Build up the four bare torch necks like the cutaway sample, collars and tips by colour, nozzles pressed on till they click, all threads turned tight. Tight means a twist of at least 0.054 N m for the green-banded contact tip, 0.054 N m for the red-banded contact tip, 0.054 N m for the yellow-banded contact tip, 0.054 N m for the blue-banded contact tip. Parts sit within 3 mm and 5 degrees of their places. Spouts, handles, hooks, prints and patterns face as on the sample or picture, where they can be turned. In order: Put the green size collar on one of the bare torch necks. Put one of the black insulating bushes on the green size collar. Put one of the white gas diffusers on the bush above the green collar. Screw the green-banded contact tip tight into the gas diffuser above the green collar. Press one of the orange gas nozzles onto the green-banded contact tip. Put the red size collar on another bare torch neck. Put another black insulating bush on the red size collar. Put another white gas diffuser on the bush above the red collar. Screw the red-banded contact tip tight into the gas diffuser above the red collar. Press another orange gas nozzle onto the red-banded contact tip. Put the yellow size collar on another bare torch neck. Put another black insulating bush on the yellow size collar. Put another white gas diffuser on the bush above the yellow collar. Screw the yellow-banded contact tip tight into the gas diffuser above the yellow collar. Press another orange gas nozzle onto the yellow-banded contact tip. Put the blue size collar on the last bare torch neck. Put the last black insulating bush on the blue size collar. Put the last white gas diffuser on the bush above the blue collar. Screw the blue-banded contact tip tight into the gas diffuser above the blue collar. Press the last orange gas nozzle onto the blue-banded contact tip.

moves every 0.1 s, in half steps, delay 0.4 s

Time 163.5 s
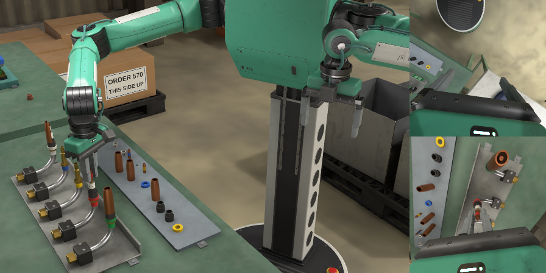C528 R421688533499600499462499408016e411626627 L568646519500600501585501447110e660608512

R500498502500396500500
R500498502500394500500
R500498502500396500500
R500498502500412500500
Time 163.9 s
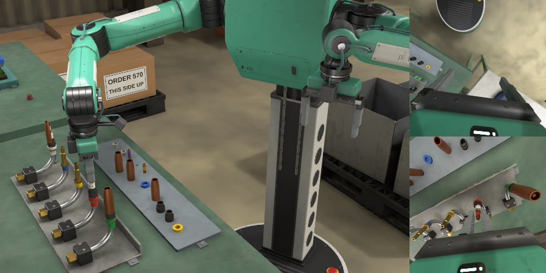C528 R421688533499600499539500408016e411625626 L568646519500600501585501447110e660608512

R500498502500434502500
R501498504500462502500
hold
R500498502
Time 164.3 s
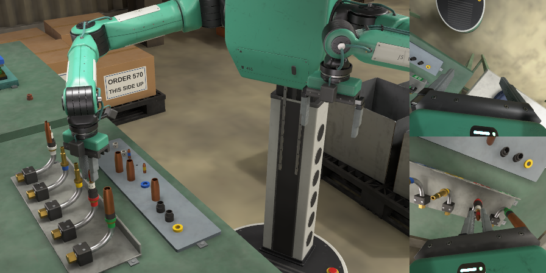C528 R421688533500600499592500460016e411624626 L568646519500600501585501447110e660608512

hold
hold
hold
R500498502500530500483
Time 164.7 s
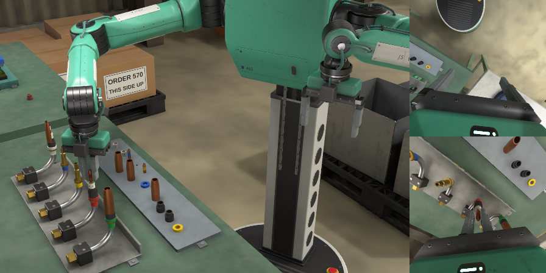C528 R421688533499600499598501483016e411623626 L568646519500600501585501447110e660608512

R500498502500562500500
R500500502500586498500
R498500502498598500500
R498500502498604500500e501500496
R498500502500606500500
R498500502500606500500
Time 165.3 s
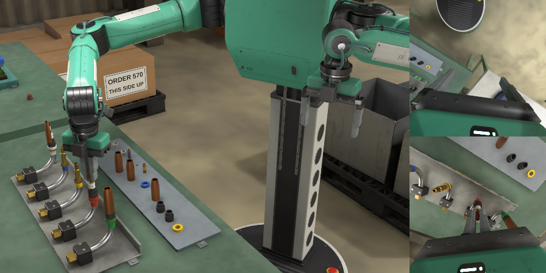C528 R421688533499600500592501461009e411624626 L568646519500600501585501447110e660608512

R498500502498606500500
R498500502498606500500
R498500502498606500500
R498500502498604500500
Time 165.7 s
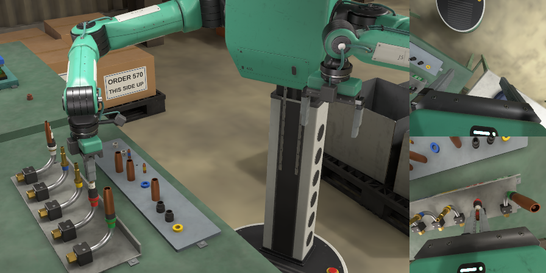C528 R421688533499600500540500409008e411624626 L568646519500600501585501447110e660608512

R498500502498604500500
R498500502498606500500
R498500502498606500500
R498500502498606500500
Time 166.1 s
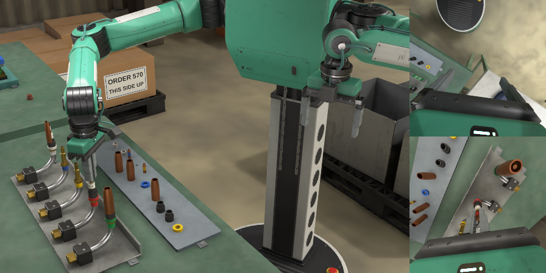C528 R421688533499600500464499407008e411626626 L568646519500600501585501447110e660608512

R498500502498606500500
R498500502498606500500
R498500502498604500500
R498500502498604500500
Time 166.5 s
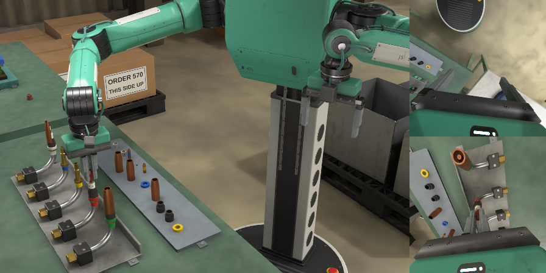C528 R421688533499600500409499460008e412628626 L568646519500600501585501447110e660608512

R498500502498606502500
R498500502498606502500
R498500502498606500500
R498500502498604500500
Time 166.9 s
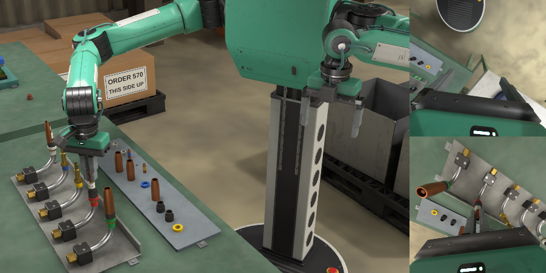C528 R421688533500600500407500536008e412630626 L568646519500600501585501447110e660608512

R498500502500606500500
R498500502500606500500
R498500502498606502500e504506497
R498500502498604502500
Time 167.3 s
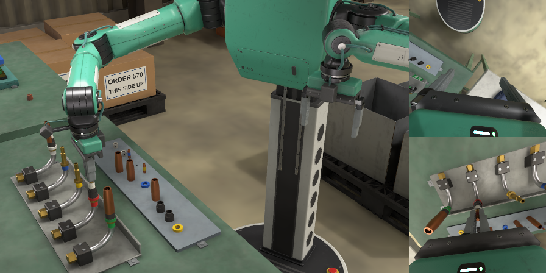C528 R421688533500600499460500592008e412632627 L568646519500600501585501447110e660608512

R498500502500602500500
R498500502500588500500
R498500502498568500500
R498500502498538500500
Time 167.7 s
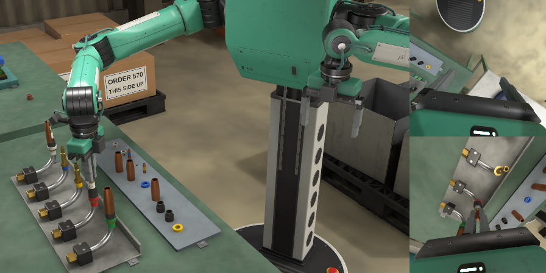C528 R421688533499600499536501593008e413634627 L568646519500600501585501447110e660608512

R498500502500514500500
hold
hold
R498500502500468502510
